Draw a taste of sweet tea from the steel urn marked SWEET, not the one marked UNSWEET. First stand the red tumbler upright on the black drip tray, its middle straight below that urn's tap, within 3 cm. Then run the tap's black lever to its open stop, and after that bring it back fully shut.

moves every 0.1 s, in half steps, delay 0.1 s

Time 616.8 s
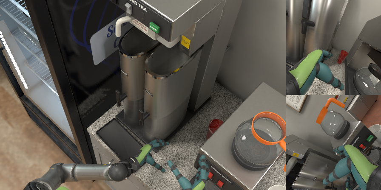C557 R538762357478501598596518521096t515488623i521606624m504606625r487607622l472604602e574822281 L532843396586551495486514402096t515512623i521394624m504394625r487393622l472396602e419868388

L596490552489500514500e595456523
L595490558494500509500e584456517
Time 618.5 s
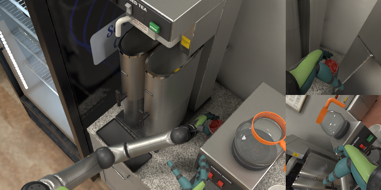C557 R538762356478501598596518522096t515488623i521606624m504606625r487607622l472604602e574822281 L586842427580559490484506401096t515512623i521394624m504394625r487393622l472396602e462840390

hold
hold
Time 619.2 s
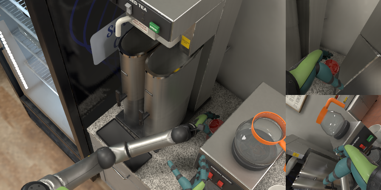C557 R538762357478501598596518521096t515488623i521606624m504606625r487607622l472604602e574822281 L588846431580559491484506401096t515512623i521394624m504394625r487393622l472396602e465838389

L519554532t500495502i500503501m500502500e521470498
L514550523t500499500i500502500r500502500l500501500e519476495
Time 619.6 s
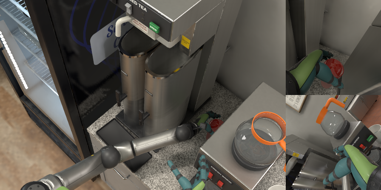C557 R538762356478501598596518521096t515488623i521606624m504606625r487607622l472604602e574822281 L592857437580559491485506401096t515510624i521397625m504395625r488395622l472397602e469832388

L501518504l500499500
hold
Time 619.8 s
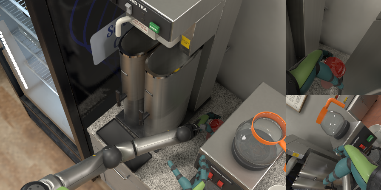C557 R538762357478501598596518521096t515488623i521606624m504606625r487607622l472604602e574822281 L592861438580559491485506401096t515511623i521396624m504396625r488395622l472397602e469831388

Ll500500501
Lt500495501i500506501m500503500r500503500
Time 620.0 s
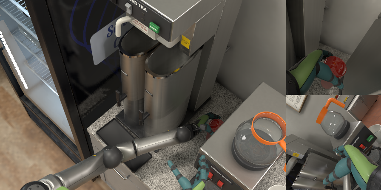C557 R538762356478501598596518522096t515488623i521606624m504606625r487607622l472604602e574822281 L592861438581559491485506401096t515511623i521396624m504396625r488395622l472396602e470831388

Lt500493501i500508501m500505500r500505500l500503502
Li500507501m500505500r500505500l500504502
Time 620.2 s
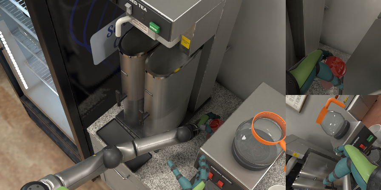C557 R538762356478501598596518522096t515488623i521606624m504606625r487607622l472604602e574822281 L592861438580559491485506401095t515509624i521400625m504397625r488397622l472398604e469831388

Li500505500m500505500r500505500l500504502
Lt500503500i500502500m500505500r500505500
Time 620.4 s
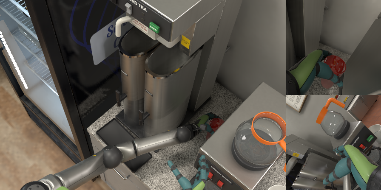C557 R538762356478501598596518522096t515488623i521606624m504606625r487607622l472604602e574822281 L592861438580559491485506401088t515505624i521404626m504401625r488401622l472401605e470831388

Li500499500m500505500r500505500
Lm500505500r500505500l500501501
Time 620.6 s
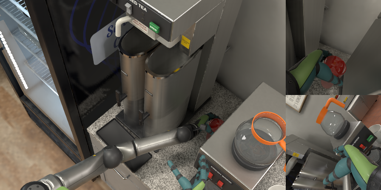C557 R538762356478501598596518522096t515488623i521606624m504606625r487607622l472604602e574822281 L592861438580559491485506401086t515506625i521406625m504404625r488404622l472402606e470831388

Lm500505500r500505500
Lm500505500r500505500l500503501
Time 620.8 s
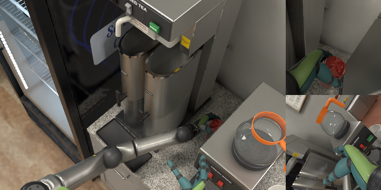C557 R538762356478501598596518522096t515488623i521606624m504606625r487607622l472604602e574822281 L592861438580559491485506401088t515508624i521404626m504407625r488407622l472403606e470831388

Lm500505500r500505500l500505502
Lm500505500r500505500l500506502
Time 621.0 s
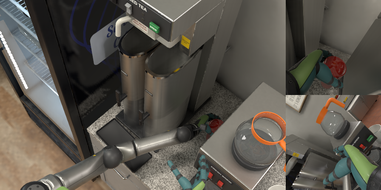C557 R538762356478501598596518522096t515488623i521606624m504606625r487607622l472604602e574822281 L592861438580559491485506401086t515508624i521403626m504410625r488410622l473407608e470831388

Lm500505500r500505500l500506501
Lm500505500r500505500l500503500
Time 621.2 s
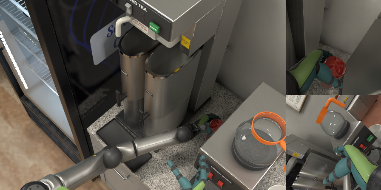C557 R538762356478501598596518522096t515488623i521606624m504606625r487607622l472604602e574822281 L592861438580559491485506401085t515508624i521403626m504413625r488414622l473412610e470831388

Lm500505500r500505500l499500499
Lm500505500r500505500l499498498
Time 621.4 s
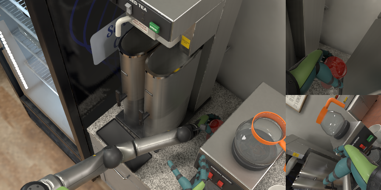C557 R538762356478501598596518522096t515488623i521606624m504606625r487607622l472604602e574822281 L592861438580559491485506401084t515508624i521403626m504416625r488417622l474417611e470831388

Lt500495501i500501500m500501500r500497500l499496498
Lt500488503i500505501m500501500
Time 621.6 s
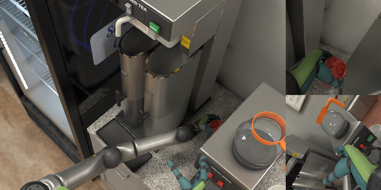C557 R538762356478501598596518522096t515488623i521606624m504606625r487607622l472604602e574822281 L592861438580559491485506401083t515509624i521403626m504418625r488420622l473416610e470831388

Lt500481503i500508501m500503499
L500498500t500483502i500508501m500506499
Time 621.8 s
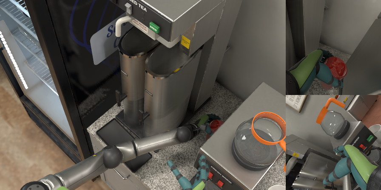C557 R538762356478501598596518522096t515488623i521606624m504606625r487607622l472604602e574822281 L592861438580559491485506401077t516503625i521407626m504415626r488415622l473414609e470831388

L500488500t499489501m500510498e496492509
L498474498t499491501m500512498e491486519
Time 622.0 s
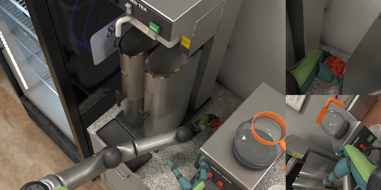C557 R538762356478501598596518522096t515488623i521606624m504606625r487607622l472604602e574822281 L592860438580559491485506401071t516498626i521411627m504413626r488415622l472413609e469831389

L495464495i500503500m501513498r500501500
L491460492
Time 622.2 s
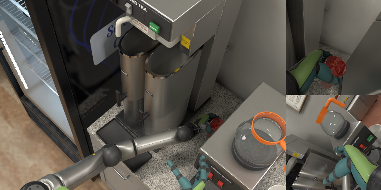C557 R538762356478501598596518522096t515488623i521606624m504606625r487607622l472604602e574822281 L592857438580559492485506401071t515499626i521411627m503414626r488415622l472413609e468830391

L493464493
L495476495
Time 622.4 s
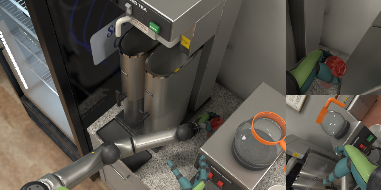C557 R538762356478501598596518522096t515488623i521606624m504606625r487607622l472604602e574822281 L591853437580559492485506401072t515500626i521412626m504415626r488416622l472413609e466830393

L499488496
L498496500
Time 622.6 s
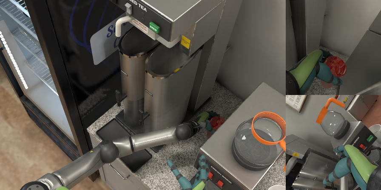C557 R538762356478501598596518522096t515488623i521606624m504606625r487607622l472604602e574822281 L590850436580559491485506401072t515500626i521412626m504415626r488416622l472413609e465829393

hold
hold
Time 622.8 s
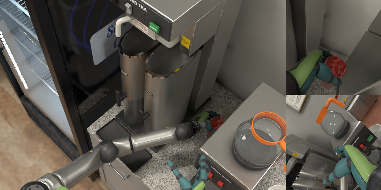C557 R538762356478501598596518522096t515488623i521606624m504606625r487607622l472604602e574822281 L590850436580559491485506401072t515500626i521412626m504415626r488416622l472413609e465829394

L486500487
L471498470
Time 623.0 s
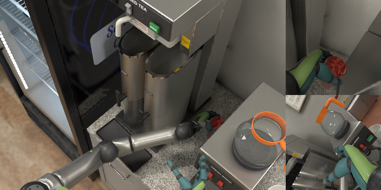C557 R539762356478501598596518522096t515488623i521606624m504606625r487607622l472604602e574822281 L590850436580559491485506401072t515500626i521412626m504415626r488416622l472413609e464831394

L450496452e442538528
L436494438t498489500e430542530
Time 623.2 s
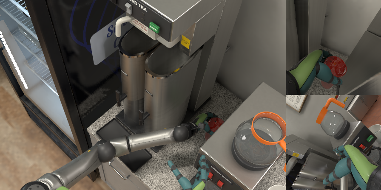C557 R538762357478501598596518522096t515488623i521606624m504606625r487607622l472604602e574822281 L586850432580559492486506401072t515500626i521412626m504415626r488416622l472413609e457835397

L429496430e429544522
L428496426e434542514
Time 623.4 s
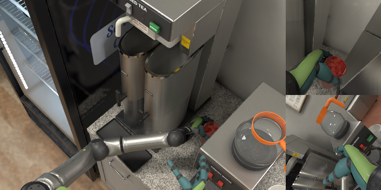C557 R538762357478501597596518522096t515488623i521606624m504606625r487607622l472604602e574822281 L578849425581559492486506401071t515499626i521412626m504415626r488416622l472413609e449840400

L427500422498502502500t500489501i500503500m500513498r500501500l500502500e439538509
L428502424e444534506
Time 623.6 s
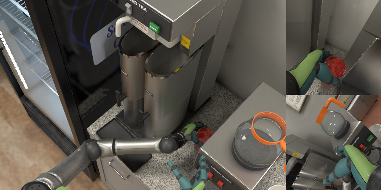C557 R538762356478501597596518522096t515488623i521606624m504606625r487607622l472604602e574822281 L570849417581559492486506401070t514498625i521412626m504415626r488416622l472413609e442845401

L428502424e447532503
L426502424e449530499
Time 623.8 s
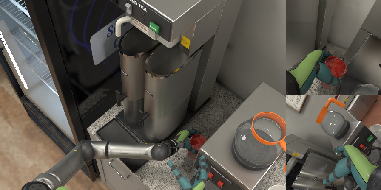C557 R538762356478501597596518522096t515488623i521606624m504606625r487607622l472604602e574822281 L562849408580559491485505401070t515499625i521413626m504416626r488416622l473415609e437848401

L424502425500500500500e452528497
L421504429500498500500e452526495
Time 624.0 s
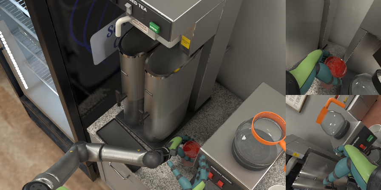C557 R538762356478501597596518522096t515488623i521606624m504606625r487607622l472604602e574822281 L553849400580559491486505401070t515499625i521413626m504416626r488416622l472415609e431851401

L413504443500496500500e446524496
L406504460500494500500e437520499
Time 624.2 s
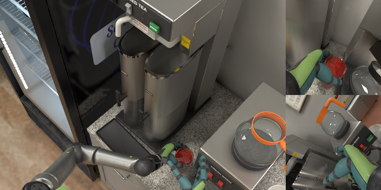C557 R538762356478501597596518522096t515488623i521606624m504606625r487607622l472604602e574822281 L544850393581559493487505401070t515499625i521413626m504416626r488416622l472415609e425854400

L401504486500490502500e428512503
L401506510500486502500e420504506
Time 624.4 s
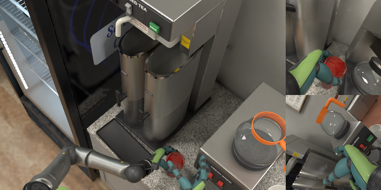C557 R538762356478501597596518522096t515488623i521606624m504606625r487607622l472604602e574822281 L533850390581559495490506401070t515499625i521413626m504416626r488417622l472415609e417856401

L406504536498484500500e413494509
L413504553500484500500e411486510
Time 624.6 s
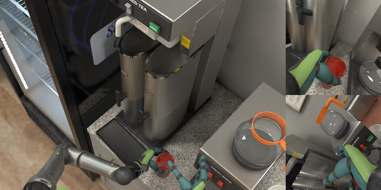C557 R538762356478501597596518522096t515488623i521606624m504606625r487607622l472604602e574822281 L523850392581559500496505400070t515499625i521413626m504416626r488417622l472415609e408855402

L419504565500482500500e413478509
L422504569500482500500e417472507
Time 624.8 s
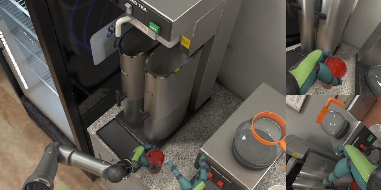C557 R538762356478501598596518522096t515488623i521606624m504606625r487607622l472604602e574822281 L513851399581559505502505400070t515499625i521413626m504416626r488417622l472415609e398853403

L424502572500482502500e416468505
L424502572500482502500e420464502
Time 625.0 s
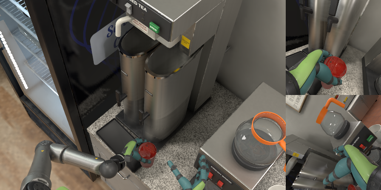C557 R538762356478501598596518522096t515488623i521606624m504606625r487607622l472604602e574822281 L505851407580559511509505401070t515499625i521413626m504416626r488417622l472415609e389849403

L426502570500482500500e423458500
L426504570500482500500e425454499
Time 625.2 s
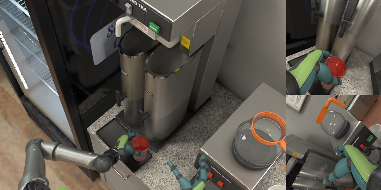C557 R538762356478501598596518522096t515488623i521606624m504606625r487607622l472604602e574822281 L496851415579559516516505401070t515499625i521413626m504416626r488417622l472415609e380845403

L426506574500482500500e424448494
L430508573500486500500e428444493
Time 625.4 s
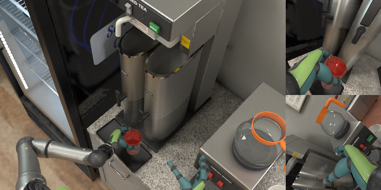C557 R538762356478501598596518522096t515488623i521606624m504606625r487607622l472604602e574822281 L488852424578559521523505403070t515499625i521413626m504416626r488417622l472415609e371839403

L438512570500490500500e437442491
L445516569
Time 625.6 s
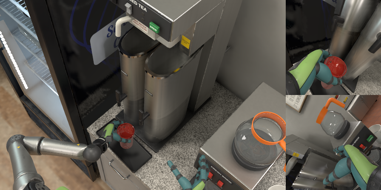C557 R538762356478501598596518522096t515488623i521606624m504606625r487607622l472604602e574822281 L481853432577559525527505404070t515499625i521413626m504416626r488417622l472415609e364832402

L460514554
L475510534
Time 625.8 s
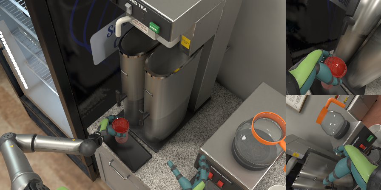C557 R538762356478501598596518522096t515488623i521606624m504606625r487607622l472604602e574822281 L475855439577559526528505404070t515499625i521413626m504416626r488416622l472415609e359827401

L489504516
hold
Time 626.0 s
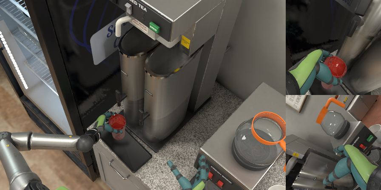C557 R538762356478501598596518522096t515488623i521606624m504606625r487607622l472604602e574822281 L473856442577559526528505404070t515499625i521413626m504416626r488417622l472415609e358826401

hold
hold
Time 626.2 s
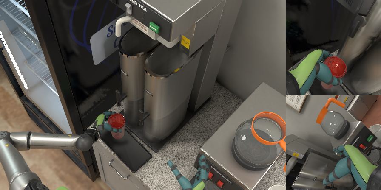C557 R538762357478501598596518522096t515488623i521606624m504606625r487607622l472604602e574822281 L473856442576559526528505404070t515499625i521413626m504416626r488417622l472415609e358826401

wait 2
L502498498i499503500m501512498r500501500
hold
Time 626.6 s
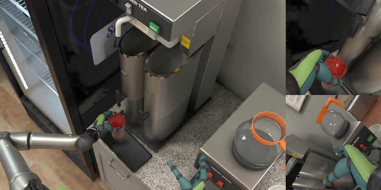C557 R538762356478501598596518522096t515488623i521606624m504606625r487607622l472604602e574822281 L473856442576559526528505404070t515499625i521413626m504416626r488417622l472415609e358826401

hold
hold
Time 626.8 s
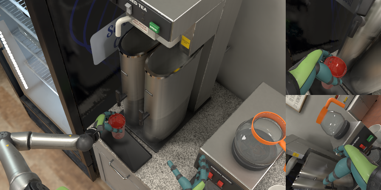C557 R538762356478501598596518522096t515488623i521606624m504606625r487607622l472604602e574822281 L473856442576559526528505404070t515499625i520414626m504416626r488417622l472415609e359826401

L499510506
L499518514
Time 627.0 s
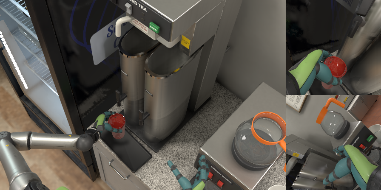C557 R538762356478501598596518522096t515488623i521606624m504606625r487607622l472604602e574822281 L473856442577559526528505404070t515499625i520414626m504416626r488417622l472415609e359827401

L501522514
L504522511
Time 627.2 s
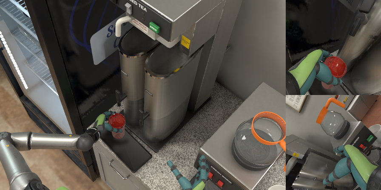C557 R538762357478501598596518522096t515488623i521606624m504606625r487607622l472604602e574822281 L473858444576559526528505404070t515499625i520414626m504416626r488417622l472415609e359828401

L503516509
L501512504
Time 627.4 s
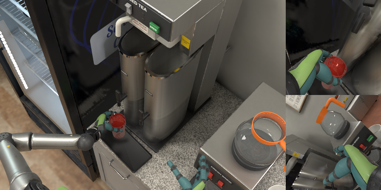C557 R538762356478501598596518522096t515488623i521606624m504606625r487607622l472604602e574822281 L474860445577559526528505404070t516499625i520414626m504416626r488417622l472415609e359829401

hold
L502510502t498491500i500501500m500509499
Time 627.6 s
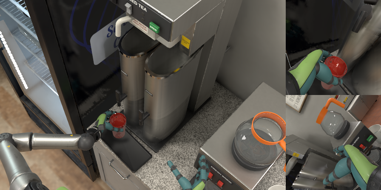C557 R538762356478501598596518522096t515488623i521606624m504606625r487607622l472604602e574822281 L474861445577559526528505404069t517499625i520414626m505416626r488417622l472415609e359829400

Lt500498500m500503500
Lt501501500i500499500m500499500r500499500
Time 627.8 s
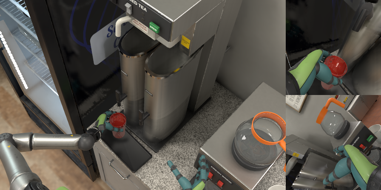C557 R538762356478501598596518522096t515488623i521606624m504606625r487607622l472604602e574822281 L474861446577559526528505404069t516499625i520414626m505416626r488417622l472415609e360829401

Lt501502500i500498500m500498500r500498500l500498500
Lt500502500i500497500m500498500r500497500l500497500
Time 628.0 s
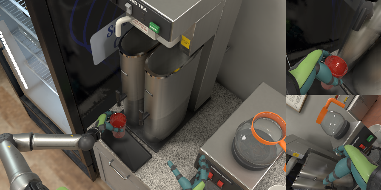C557 R538762356478501598596518522096t515488623i521606624m504606625r487607622l472604602e574822281 L474861446577559526528505404072t517501625i520413626m505415626r488417622l472415609e360830400

Lt500502500i500497500m500497500r500497500l500497500
Lt500506500i500493500m500493500r500493500l501496500
